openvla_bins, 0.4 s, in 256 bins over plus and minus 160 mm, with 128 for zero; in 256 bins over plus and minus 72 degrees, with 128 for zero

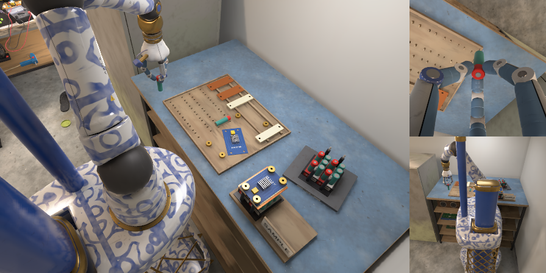R -164 -213 915, -2 61 79, -53 -67 51, 14, tips 0 -15 147, 14 8 146, -13 7 147. Base. Camera 1597, 2 -61 -79

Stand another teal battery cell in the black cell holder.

187 147 98 127 135 137 0 128 128 128 128 128 128 128 128 128 128 128 128
